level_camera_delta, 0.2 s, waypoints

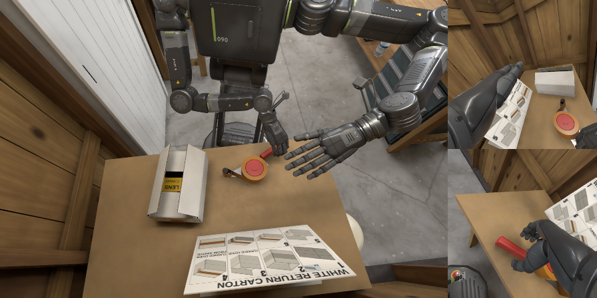R 184 806 428, 0 100 0, 57 0 -82, 60, tips 15 9 124, 21 84 125, 4 85 125, -12 85 122, -27 87 109. L 197 532 259, -49 87 7, 75 37 55, 30, tips 56 -104 75, 27 -143 97, 4 -153 102, -18 -145 97, -40 -123 85. Base. Camera 874, -4 89 45, 100 4 0

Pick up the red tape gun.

R500529500500500500494t500504500i500496500m500496500r500496500l500496500 L500500500500500500499t500500500i500500500m500501500r500500500l500500500 B500500500
